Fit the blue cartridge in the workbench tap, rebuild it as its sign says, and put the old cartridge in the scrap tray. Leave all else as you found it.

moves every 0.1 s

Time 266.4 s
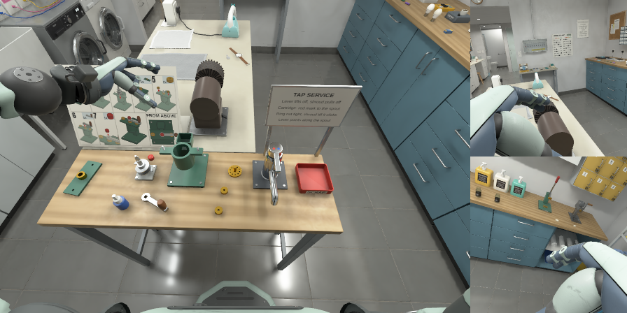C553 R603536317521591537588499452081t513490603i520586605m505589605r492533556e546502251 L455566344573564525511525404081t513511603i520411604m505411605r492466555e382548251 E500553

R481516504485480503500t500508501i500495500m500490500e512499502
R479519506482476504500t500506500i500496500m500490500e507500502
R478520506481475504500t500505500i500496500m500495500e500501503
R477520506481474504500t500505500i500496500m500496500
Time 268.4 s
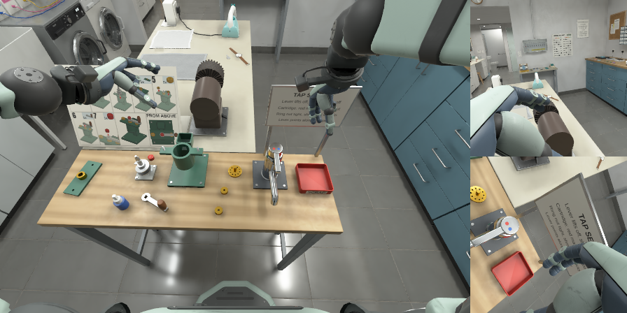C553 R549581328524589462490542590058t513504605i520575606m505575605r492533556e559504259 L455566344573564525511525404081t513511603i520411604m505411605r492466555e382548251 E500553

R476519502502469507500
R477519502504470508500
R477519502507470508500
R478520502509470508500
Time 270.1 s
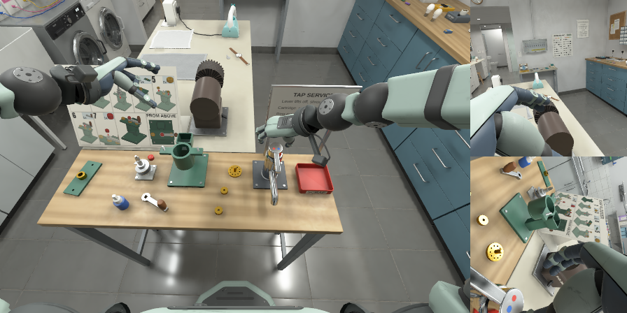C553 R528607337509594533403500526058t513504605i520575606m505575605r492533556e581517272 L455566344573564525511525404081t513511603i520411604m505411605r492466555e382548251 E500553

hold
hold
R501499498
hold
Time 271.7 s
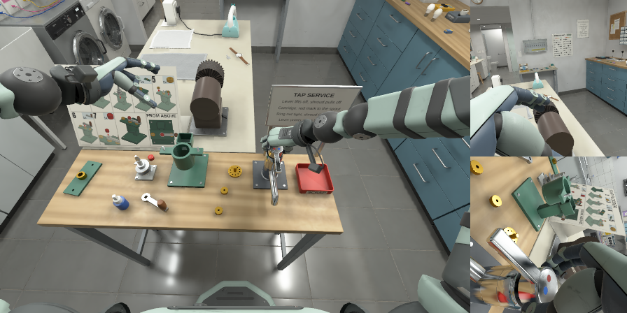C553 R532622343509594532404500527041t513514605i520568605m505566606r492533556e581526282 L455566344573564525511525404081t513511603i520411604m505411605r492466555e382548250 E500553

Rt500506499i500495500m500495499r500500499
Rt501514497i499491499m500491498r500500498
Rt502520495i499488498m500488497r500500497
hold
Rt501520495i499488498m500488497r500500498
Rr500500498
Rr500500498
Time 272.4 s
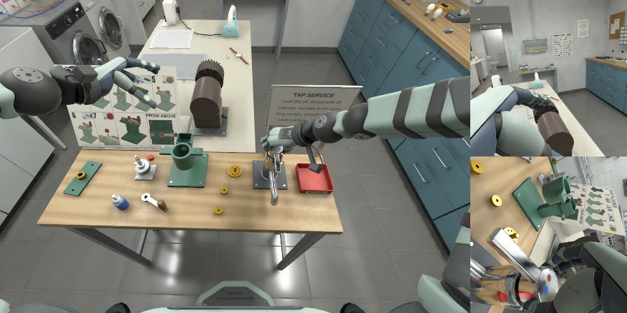C553 R532622343509594532404500527037t513516604i520566605m505565605r492533552e581526282 L455566344573564525511525404081t513511603i520411604m505411605r492466555e382548250 E500553

R501494499r500500498
R501486499
R500479498r500500498
R499478497
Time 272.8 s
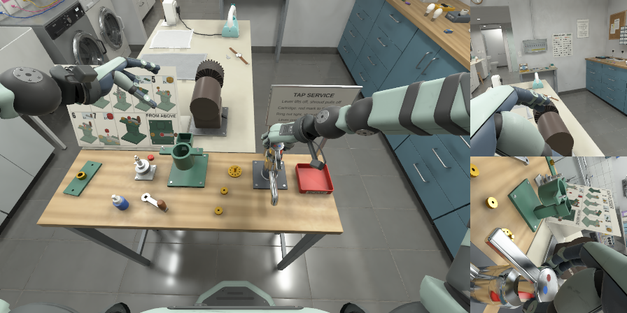C553 R532617343509594532404500527037t513516604i520566605m505565605r492533550e581523280 L455566344573564525511525404081t513511603i520411604m505411605r492466555e382548250 E500553

R493482492
R485488485r500501499
R477497477500501500500
R470507471500502501500
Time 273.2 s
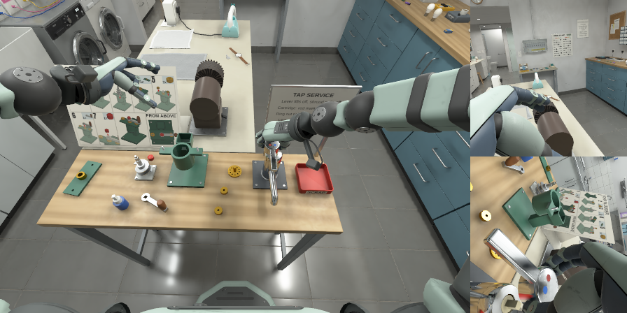C553 R526613337510594532404500528037t513516604i520566605m505565605r492534548e578519276 L455566344573564525511525404081t513511603i520411604m505411605r492466555e382548250 E500553

R468517469500504501500
R471526471500506500500r499501499
R477528476500508500500
R484525484500509500500
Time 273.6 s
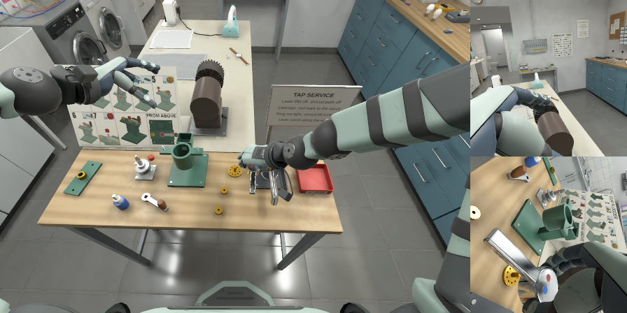C553 R514623325512594531407500536037t513516604i520566605m505565605r491535547e567519281 L455566344573564525511525404081t513511603i520411604m505411605r492466555e382548251 E500553

R491520490499509500500
R496517493499510501500
R498517495500511501500
R499517497500511500500
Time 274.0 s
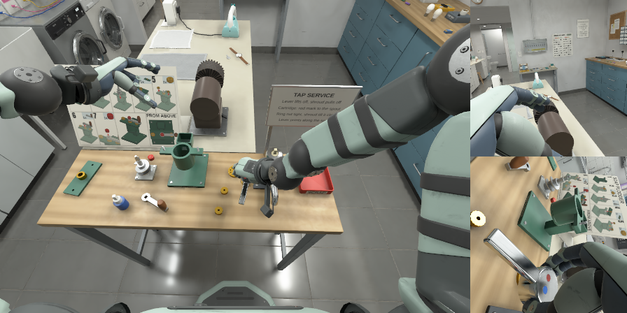C553 R511632322517594529413500550037t513516604i520566605m505565605r491535547e557523286 L455566344573564525511525404081t513511603i520411604m505411605r492466555e382548251 E500553

R499518498500511500500
R499518499500510500500
R500518499500509500500
R501518499500508500500
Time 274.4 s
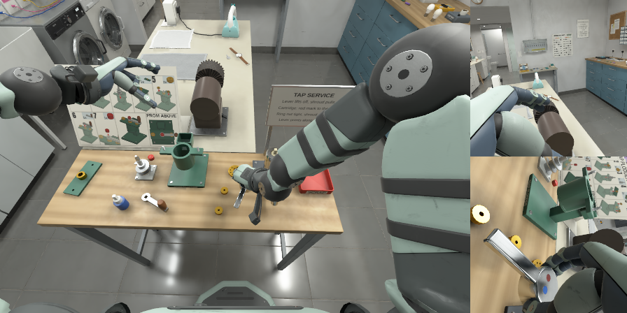C553 R511640322521594526422500563037t513516604i520566605m505565605r491535547e547528290 L455566344573564525511525404081t513511603i520411604m505411605r492466555e382548251 E500553

R502519499500507500500
R502519499500505500500e491519510
R501518499500503500500e494519510
R501518499
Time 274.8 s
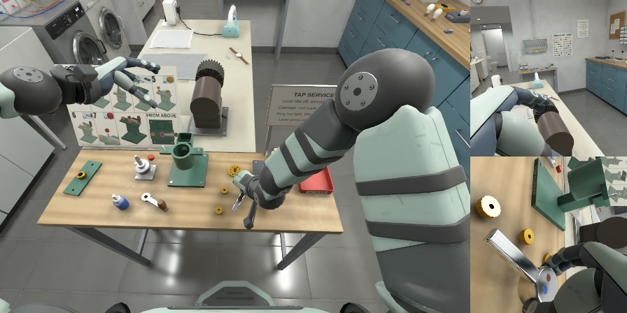C553 R511648322523594524427500569037t513516604i520566605m505565605r491535547e542536294 L456566344573564525511525404081t513511603i520411604m505411605r492466555e382548251 E500553

R501517499
R501515498
R501510498t501511498i500494499m500494498
R501505499t501500500i500499500m500499500
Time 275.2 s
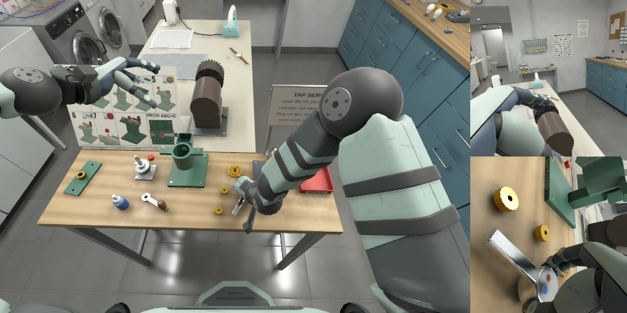C553 R511655322523594524427500569037t513515604i520566605m505565605r491535547e541542296 L456566344573564525511525404081t513511603i520411604m505411605r492466555e382548250 E500553

R501502499t500499500i500501500m500501500
hold
Ri500501500m500501500
Rt500499500i500501500m500501500
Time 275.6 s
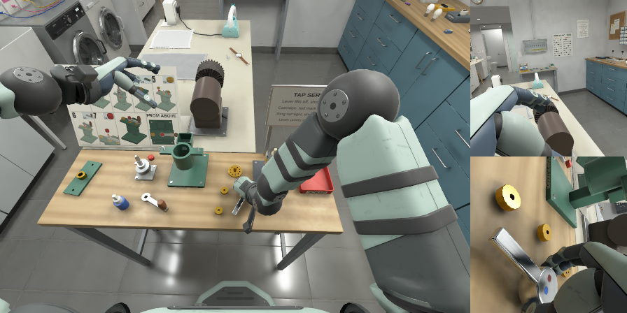C553 R511656322523594524427500569041t513514604i520568605m505567605r491535547e541543297 L456566344573564525511525404081t513511603i520411604m505411605r492466555e382548251 E500553

Rt500495500i500505500m500505500
Rt500490500i500508500m500509500r500499504
Ri500507500m500507500r501498505
Rt500495500r501498505
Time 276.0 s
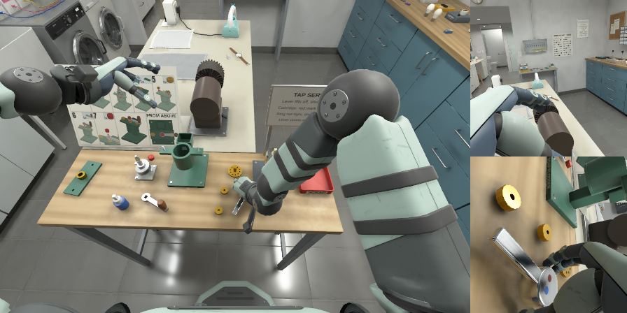C553 R511656322523594524427500569057t513505604i520575605m505574605r492534551e541543297 L455566344573564525511525404081t513511603i520411604m505411605r492466555e382548251 E500553

R501496499i499500500r500500504
R501486499r500500503
R501475499i500499500
R501468499500498500500
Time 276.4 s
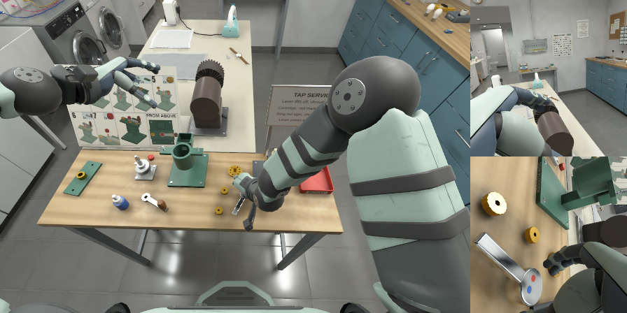C553 R511648322523594524427500568058t513504604i520575605m505575605r492533555e542538294 L456566344573564525511525404081t513511603i520411604m505411605r492466555e382548250 E500553

R501465499500495500500r500500501
R501464499500493501500
R502465500499491501500
R504466502499490501500
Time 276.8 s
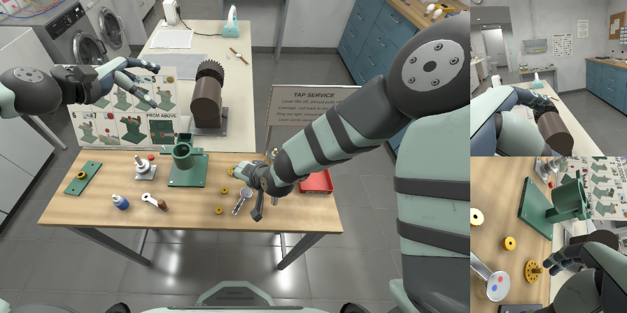C553 R511633323519595526420500560058t513504604i520575605m505575605r492533555e550525287 L456566344573564525511525404081t513511603i520411604m505411605r492466555e382548251 E500553

R508468505499489501500t500498500i500502500m500502500e536483485
R514469511499488500500t500497500i500503500m500503500e542489486
R522470518499487500500e543493486
R529473525499487501500
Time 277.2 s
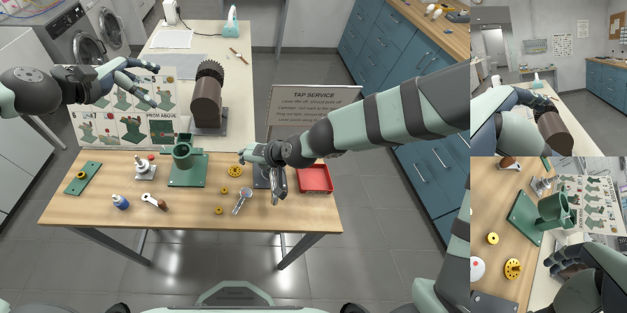C553 R518620329514595527410501544063t513501604i520577605m505577605r492533555e567519280 L455566344573564525511525404081t513511603i520411604m505411605r492466555e382548251 E500553

R534478530500489501500
R535488531500490500500
R532498527500491500500
R521509517499493500500
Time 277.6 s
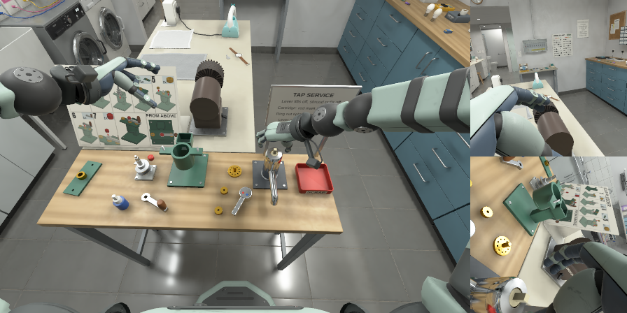C553 R530616341509596528405500531064t513501604i520578605m505578605r492533555e580522279 L455566344573564525511525404081t513511603i520411604m505411605r492466555e382548251 E500553

R511518508499495500500t500503500i500497500m500498500
R504524502500498500500t500505500i500494500m500495500
R501526499t500505500
R500523498t500505500i500495500m500495500
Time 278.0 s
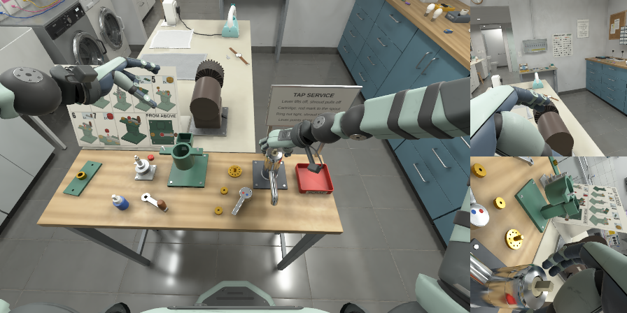C553 R532625343508596527404500527055t513505604i520573605m505574605r492533555e581529284 L455566344573564525511525404081t513511603i520411604m505411605r492466555e382548250 E500553

R501518499t500505500i500495500m500495500
R502510499t500505500i500499500m500498500
Rt500502500i500499500
Rt501519498i499489500m500490498r500501499
Rt503535491i498480497m499482495r500500497
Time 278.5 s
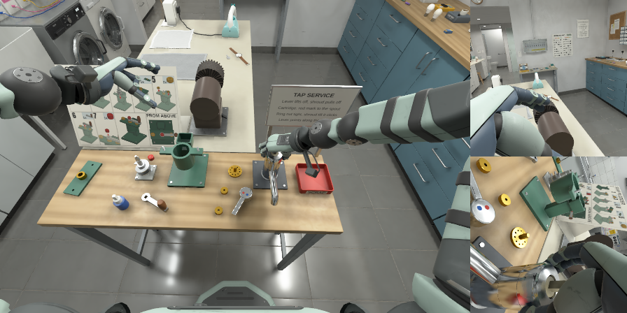C553 R532630343508596528404500527049t512510604i520571605m505571605r492534555e581532287 L455566344573564525511525404081t513511603i520411604m505411605r492466555e382548251 E500553

Rt504543485i498475495m499477493
Rt505542485r500500498
Rt505543484i498474495m500476493r500500498
Rr500500498
Rr500500498
hold
Rt506543483r500500498
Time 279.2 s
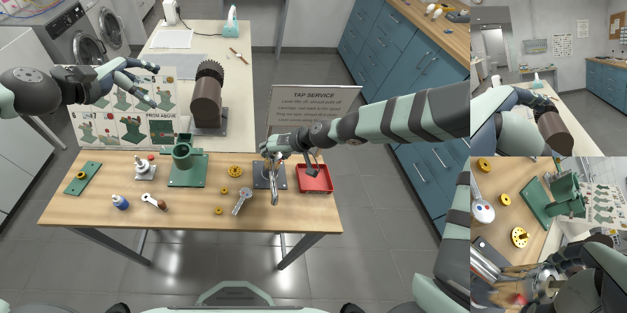C553 R532630343508596527404500527046t512511605i521570605m504570605r492534550e581532287 L455566344573564525511525404081t513511603i520411604m505411605r492466555e382548250 E500553

R501497498
R501495498
R501493498r500501498
R501492498
